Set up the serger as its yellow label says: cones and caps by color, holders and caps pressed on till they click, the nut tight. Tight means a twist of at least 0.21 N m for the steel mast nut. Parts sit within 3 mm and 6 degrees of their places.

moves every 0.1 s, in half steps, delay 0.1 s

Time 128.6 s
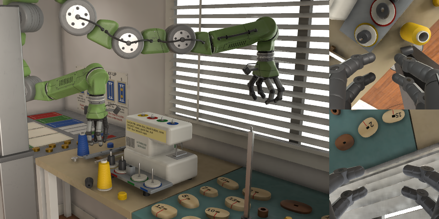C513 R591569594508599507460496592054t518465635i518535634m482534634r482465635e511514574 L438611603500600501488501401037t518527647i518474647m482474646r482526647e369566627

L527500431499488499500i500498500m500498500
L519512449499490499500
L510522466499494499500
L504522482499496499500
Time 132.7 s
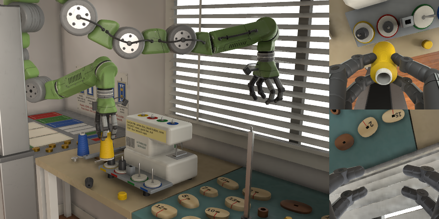C513 R591569595507599507460496592054t518465635i518535634m482534634r482465635e511514574 L445603604500600499558500419020t519517645i518481645m482482645r482517645e375565626

L500476561501430501500
L500484552503438500500
L501492542503448500500
L499500530500458500500
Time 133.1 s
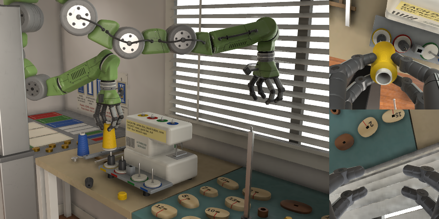C513 R591569594507599507460496592054t518465635i518535634m482534634r482465635e511514574 L446600616500600500589500454020t519517645i518481645m482482645r482517645e374564627

L499506521500468500500
L499508513501480499500
L497508506503488500500
L497504503501494501500
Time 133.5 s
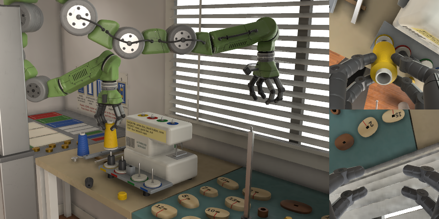C513 R591569594507599507460496592054t518465635i518535634m482534634r482465635e511514574 L446602619500600500596500470020t519517645i518481645m482482645r482517645e374566628

L497500500500498500500
L497498500
Le484456502
hold
hold
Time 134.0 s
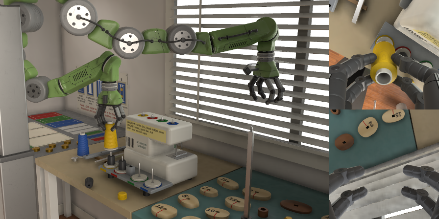C513 R591569594507599507460496592054t518465635i518535634m482534634r482465635e511514574 L446602619500600500596500471020t519517645i518481645m482482645r482517645e374566628

L497502500t499487495i501519493m501516494r501485495
L497504500499500499500i501519493m501516494r501485495
L497508500i501519493m501516494r501485495
L499514501i501519492m501516494r501485494e500504500
L497522500i501519492m501516494r501485494e499502499
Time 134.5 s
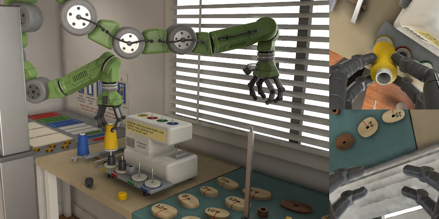C513 R591569594507599507460496592054t518465635i518535634m482534634r482465635e511514574 L446603619500600500596500471020t519517645i518481645m482482645r482517645e374567628

L497526500i501519492m501516494r501485494e496504499
L497526500i501519492m501516493r501485494e494506500
L497526500i501519492m501516493r501485494
L497528500i501519492m501516494r501485494
